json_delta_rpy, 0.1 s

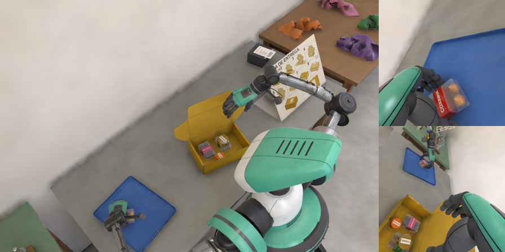R 404 -223 318, 24 4 -97, 34 93 13, 73, tips 15 2 124, 21 91 125, 4 91 126, -13 91 122, -27 93 108. L 524 375 30, 6 8 -100, -81 59 0, 74, tips 15 -2 124, 21 -92 126, 4 -91 125, -13 -92 122, -27 -91 109. Base. Camera -154 502 1378, 48 -39 -78, -70 -71 -7

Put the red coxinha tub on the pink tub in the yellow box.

{"left": {"grip": 0.68, "thumb": {"thumb_x": 0.0, "thumb_y": -1.0, "thumb_z": 0.0}, "index": {"index_x": 0.0, "index_y": 1.0, "index_z": 0.0}, "middle": {"middle_x": 0.0, "middle_y": 1.2, "middle_z": 0.0}, "ring": {"ring_x": 0.0, "ring_y": 1.5, "ring_z": 0.0}, "little": {"little_x": 0.5, "little_y": 1.0, "little_z": -0.3}}}
